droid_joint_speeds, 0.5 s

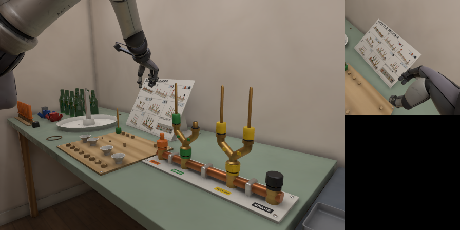R joints 140 34 36 107 -85 -29 69, 546 -64 254, -1 28 -96, 100 6 1, 38, tips 13 13 105, 20 64 105, 5 65 105, -8 34 55. Torso joints 761. Base. Camera -16 -775 318, 69 70 -20, 71 -71 -1

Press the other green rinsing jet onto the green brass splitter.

[-0.41, -0.64, 0.10, -0.43, -0.26, 0.15, 0.54, 0.52, 0.000, 0.000, 0.000, 0.000, 0.000, 0.000, 0.000, 0.000, 0.000, 0.000, 0.000, 0.000, 0.000, 0.000, 0.000, 0.000]
